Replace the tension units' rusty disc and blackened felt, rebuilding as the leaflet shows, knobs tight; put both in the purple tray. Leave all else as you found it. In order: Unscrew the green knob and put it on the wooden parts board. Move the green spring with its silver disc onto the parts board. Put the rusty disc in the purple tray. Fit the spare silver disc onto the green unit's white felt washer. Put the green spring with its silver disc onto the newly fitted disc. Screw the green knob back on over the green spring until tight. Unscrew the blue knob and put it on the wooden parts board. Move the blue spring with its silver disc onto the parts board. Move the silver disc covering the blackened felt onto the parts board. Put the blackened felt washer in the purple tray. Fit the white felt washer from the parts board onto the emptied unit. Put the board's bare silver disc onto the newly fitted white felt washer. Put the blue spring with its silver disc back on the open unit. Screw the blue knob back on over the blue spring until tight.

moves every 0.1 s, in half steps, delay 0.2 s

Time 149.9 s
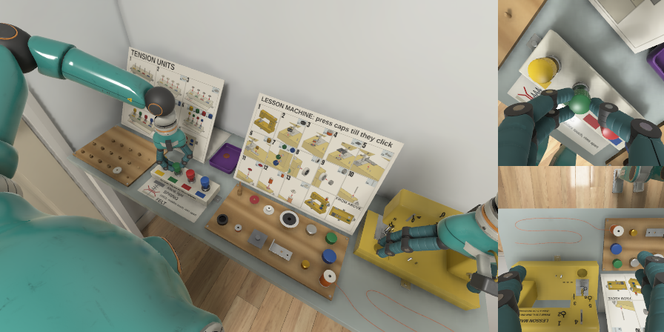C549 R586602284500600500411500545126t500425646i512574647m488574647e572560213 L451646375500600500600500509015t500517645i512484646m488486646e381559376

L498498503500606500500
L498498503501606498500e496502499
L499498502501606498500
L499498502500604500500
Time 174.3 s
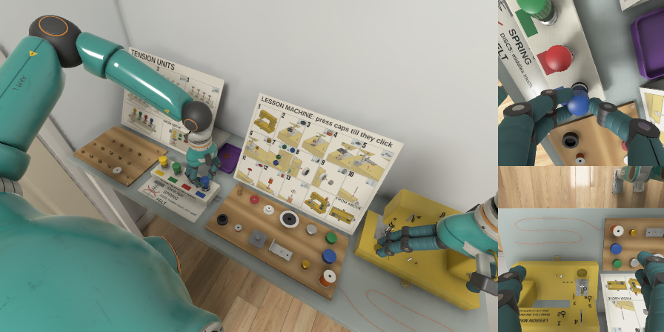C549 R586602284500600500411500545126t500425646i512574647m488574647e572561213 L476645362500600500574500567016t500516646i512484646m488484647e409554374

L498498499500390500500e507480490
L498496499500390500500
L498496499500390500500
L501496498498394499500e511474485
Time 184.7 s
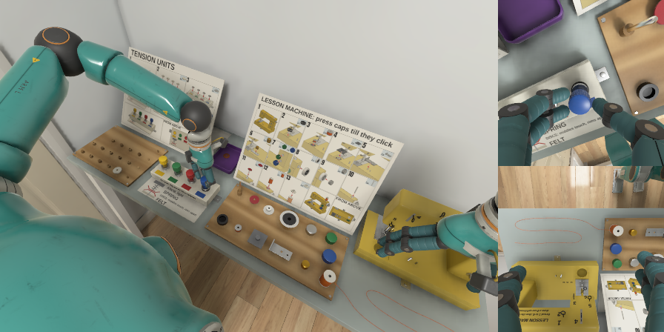C549 R586602284500600500411500545126t500425646i512574647m488574647e572561213 L476645361500600500545500411026t500522645i512479647m488479646e407560377

L500500500500606500500
L497502500500606500500
L497500500500606500500e496506502
L499500502500608500500
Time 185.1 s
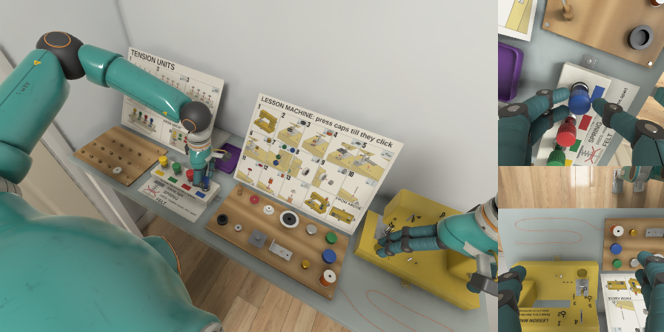C549 R586602284500600500411500545126t500425646i512574647m488574647e572561213 L475645361500600500467500405026t500522645i512479647m488479646e406562377

L499500502500606500500
L499500502500602500500e496508502
L499500502500580500500
L500500500500554500500
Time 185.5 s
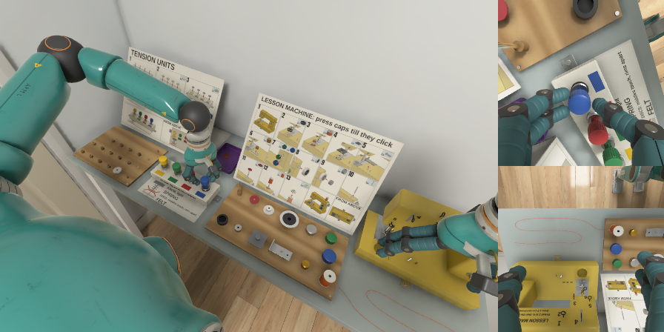C549 R586602284500600500411500545126t500425646i512574647m488574647e572561213 L475645361500600500410500457026t500522645i512479647m488479646e405564378

L500500500500526500500
hold
hold
Lt500496500i500505499m500503500
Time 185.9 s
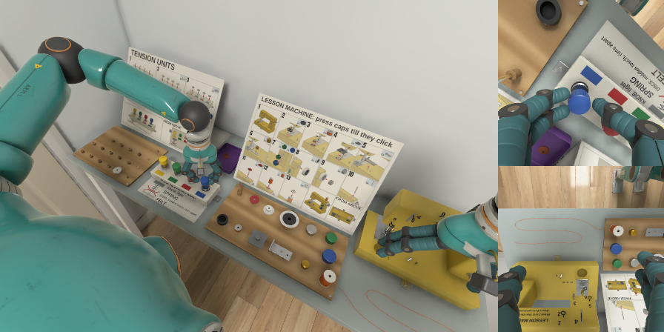C549 R586602284500600500411500545126t500425646i512574647m488574647e572561213 L475645361501600500401501490026t500522645i512479647m488479646e404565378

L500500500500496500500i500506499m500504500
L500500500500488500500t500496500i500505500
L500500500500480500500t500496500i500499500m500504500
L500500500500462500500t500501500i500499500m500504500
L500500500500442500500t500498499i500503499m500501500e505488496
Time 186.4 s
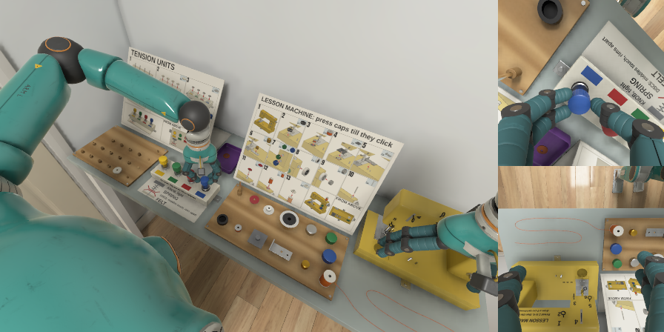C549 R586602284500600500411500545126t500425646i512574647m488574647e572561213 L475645361501600500401501486020t500519645i512482647m488482646e404565378

L501500498500418500500t500493498i500508498m500504499
L501500498500400500500t500492497i500507498m500504498
L501500498500392500500t500491497i500506498m500506497
L503500500500390500500t500491496i500507498m500507497e505486496
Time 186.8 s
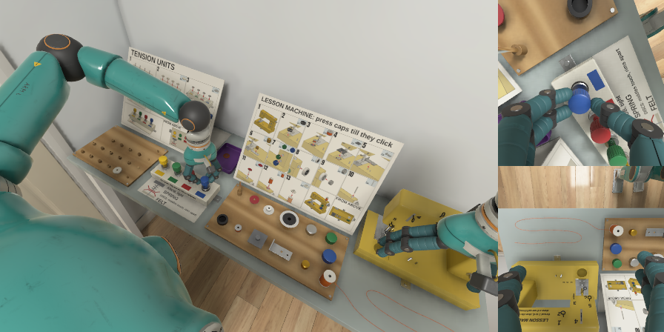C549 R586602284500600500411500545126t500425646i512574647m488574647e572561213 L475645361500600500411501454020t500519645i512482647m488482647e405564378

L502498501500388500500t500490496i500508497m500508497
L502498501500388500500t500489495i500509497m500508497
L502498501500390500500t500488495m500509497
L502498501500388500500t500489496i500507497m500508497e505488496
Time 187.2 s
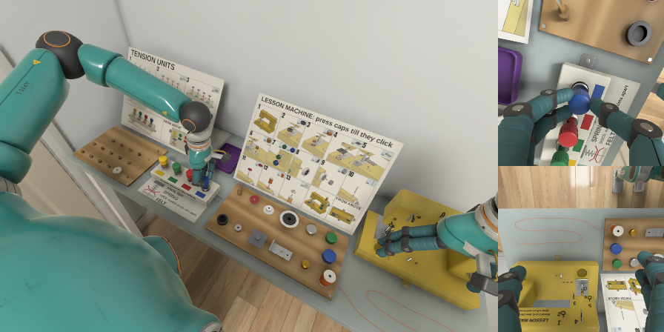C549 R586602284500600500411500545126t500425646i512574647m488574647e572561213 L475645361500600500482500402017t500518645i512484646m488483646e406562377

L502498501500390500500t500488495i500508497m500509497
L502498501500388500500e504484495
L500498503500388500500
L500498503500388500500
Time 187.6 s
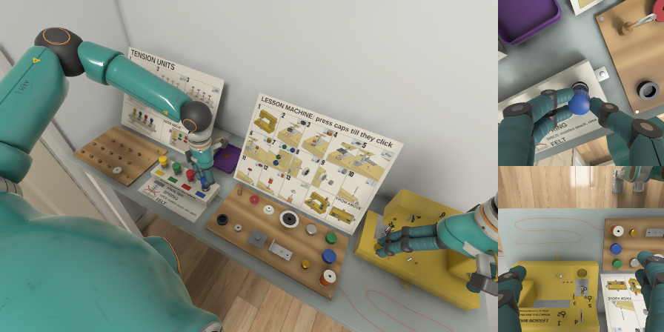C549 R586602284500600500411500545126t500425646i512574647m488574647e572561213 L476645361500600500560500420017t500517645i512484646m488483646e407560377

L500498503500390500500e507482493
L500498503500390500500
L499498502500390500500
L499498502500388500500
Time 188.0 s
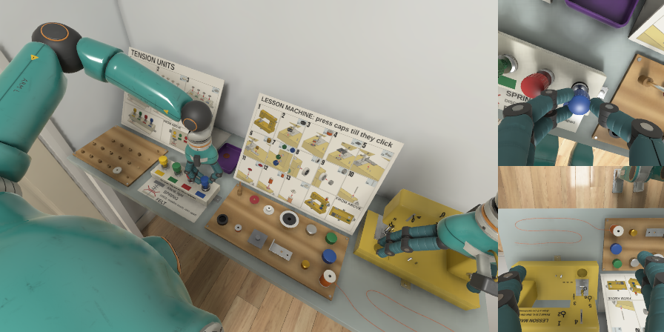C549 R586602284500600500411500545126t500425646i512574647m488574647e572561213 L476645361500600500600500491017t500517645i512484646m488483646e408557376

L499498502500390500500
L499496502500390500500e509480491
L499496502499390502500
L499496502499390502500
